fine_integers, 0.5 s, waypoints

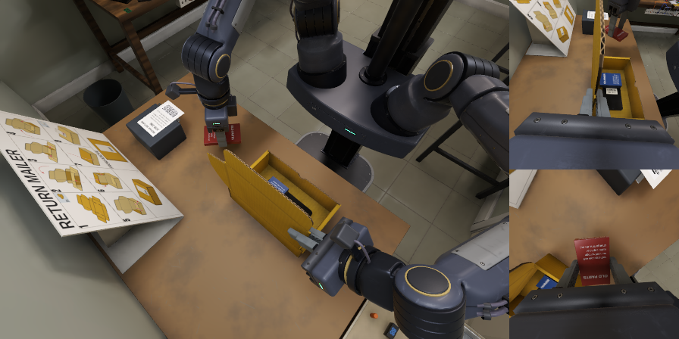R 489 -169 112, 1 0 -100, -68 -73 -1, 57. L 577 140 166, -3 -77 -64, -100 5 0, 6. Base. Camera 713 165 643, -33 -33 -88, -68 74 -2
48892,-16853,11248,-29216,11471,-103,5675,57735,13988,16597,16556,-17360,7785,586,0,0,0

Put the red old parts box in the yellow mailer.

48848,-5414,11285,-30910,5837,-47,4696,57762,13989,16453,16614,-17347,7739,33,-1,3,1
